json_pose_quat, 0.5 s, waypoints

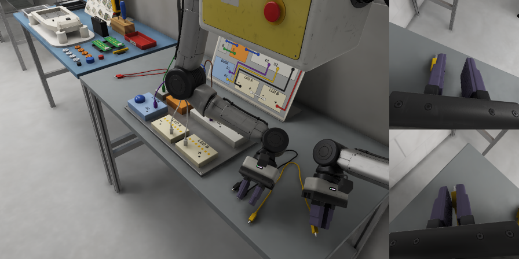R -13 -235 59, -66 -39 -64, -70 64 32, 11. L -92 -65 54, -80 -22 -55, -27 96 0, 26. Base. Camera -530 -402 714, 48 62 -62, 78 -62 -1
{"right": {"position": [-0.013, -0.235, 0.059], "rotation": [0.424, 0.423, -0.800, 0.022], "gripper": 0.011}, "left": {"position": [-0.092, -0.065, 0.054], "rotation": [0.469, 0.120, -0.873, 0.063], "gripper": 0.026}, "base": [0.000, 0.000, 0.000]}

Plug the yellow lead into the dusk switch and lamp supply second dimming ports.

{"right": {"position": [-0.012, -0.236, 0.059], "rotation": [0.422, 0.426, -0.800, 0.018], "gripper": 0.000}, "left": {"position": [-0.091, -0.096, 0.031], "rotation": [0.518, 0.116, -0.845, 0.070]}}
